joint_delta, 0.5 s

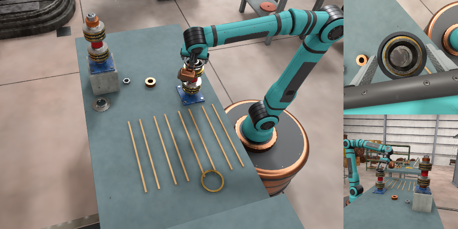R joints 10 -14 113 -28 91 -68, 449 -179 248, -25 -44 -86, -87 50 0, 97. Camera 890 746 1111, -22 -58 -79, -95 30 4

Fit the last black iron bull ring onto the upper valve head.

R500499511501489505484
